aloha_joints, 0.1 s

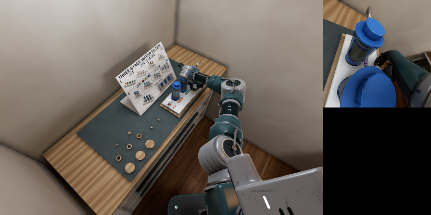R joints 111 123 -128 62 52 -77 111, -41 -779 72, 1 0 -100, -92 -40 -1, 32, tips 14 23 124, 24 71 125, 6 69 124, -9 40 62, -21 40 56. Torso joints 768. Base. Camera 240 -22 954, -4 -56 -82, -100 7 0
[1.936, 2.149, -2.228, 1.081, 0.903, -1.337, 1.944, 0.34, 0.014, 0.023, 0.124, 0.024, 0.071, 0.125, 0.006, 0.069, 0.124, -0.009, 0.040, 0.062, -0.021, 0.040, 0.056, 0.768, 0.000, 0.000, 0.000]

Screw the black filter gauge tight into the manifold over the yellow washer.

[1.805, 2.262, -2.177, 1.255, 0.835, -1.071, 1.679, 0.42, 0.015, 0.018, 0.124, 0.024, 0.074, 0.125, 0.006, 0.074, 0.125, -0.009, 0.040, 0.064, -0.021, 0.040, 0.058, 0.768, 0.000, 0.000, 0.000]
